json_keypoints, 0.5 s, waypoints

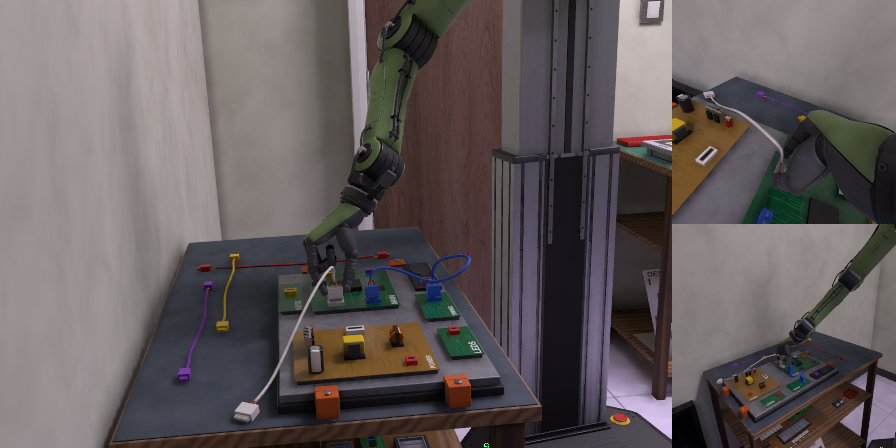R 266 -619 847, 35 -1 -94, -12 -99 -4, 11, tips 16 28 124, 16 62 125, 6 45 63, -10 43 56. Base. Camera 1372 -864 1271, -94 22 -27, 24 97 -5
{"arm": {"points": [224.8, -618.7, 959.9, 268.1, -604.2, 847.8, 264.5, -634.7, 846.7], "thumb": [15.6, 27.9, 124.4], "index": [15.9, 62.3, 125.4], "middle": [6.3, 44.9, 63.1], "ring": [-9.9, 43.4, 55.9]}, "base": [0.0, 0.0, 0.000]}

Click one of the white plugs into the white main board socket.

{"arm": {"points": [224.3, -618.2, 956.4, 266.7, -609.7, 844.0, 264.0, -629.5, 843.3], "thumb": [16.7, 44.3, 120.1], "index": [18.2, 45.4, 119.7], "middle": [6.3, 45.0, 63.1], "ring": [-9.9, 43.5, 55.9]}}
